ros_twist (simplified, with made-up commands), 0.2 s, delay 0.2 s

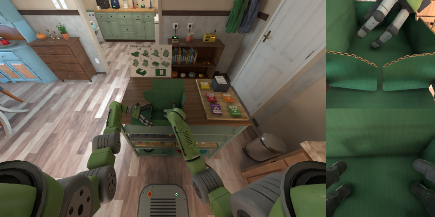R 607 -69 929, 68 0 -73, -1 -100 0, 88, tips 18 -52 147, 18 52 146, -18 52 146, -18 -52 146. L 582 77 933, 0 -95 -31, -100 1 0, 126, tips 19 82 141, 18 -84 140, -18 -83 142, -18 82 142. Base. Head 0 50. Camera 110 1 1574, 64 0 -77, 0 -100 0

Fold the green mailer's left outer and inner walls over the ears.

right_twist: {linear: {x: 0.000, y: 0.000, z: 0.000}, angular: {x: 0.00, y: 0.00, z: 0.00}}
right_gripper: {position: 0.088}
right_thumb: {thumb_x: 0.000, thumb_y: 0.000, thumb_z: 0.000}
right_index: {index_x: 0.000, index_y: 0.000, index_z: 0.000}
right_middle: {middle_x: 0.000, middle_y: 0.000, middle_z: 0.000}
right_ring: {ring_x: 0.000, ring_y: 0.000, ring_z: 0.000}
left_twist: {linear: {x: 0.000, y: 0.121, z: 0.035}, angular: {x: 0.00, y: 0.00, z: 0.00}}
left_gripper: {position: 0.126}
left_thumb: {thumb_x: 0.000, thumb_y: 0.051, thumb_z: -0.039}
left_index: {index_x: 0.000, index_y: -0.084, index_z: -0.052}
left_middle: {middle_x: 0.000, middle_y: -0.061, middle_z: -0.044}
left_ring: {ring_x: 0.000, ring_y: 0.051, ring_z: -0.036}
cmd_vel: {linear: {x: 0.000, y: 0.000}, angular: {z: 0.00}}
head: {pan: 0.00, tilt: 0.00}
